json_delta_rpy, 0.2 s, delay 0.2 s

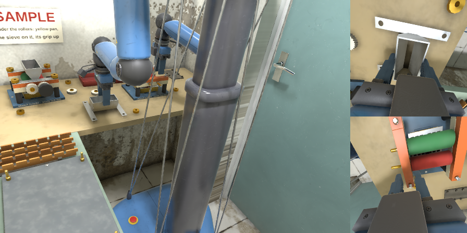R 354 -78 132, 0 0 -100, 100 -1 0, 29. L 300 208 52, 0 0 -100, -100 3 0, 57. Base. Camera -634 500 572, 70 -50 -51, -52 -85 12

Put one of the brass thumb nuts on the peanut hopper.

{"right": {"position": {"x": 3.3, "y": -34.0, "z": -2.2}, "rotation": {"roll": -0.4, "pitch": -0.2, "yaw": -6.2}, "grip": 0.49}, "left": {"position": {"x": 2.9, "y": -5.2, "z": 7.9}, "rotation": {"roll": 0.0, "pitch": 0.0, "yaw": 16.7}, "grip": 0.50}}
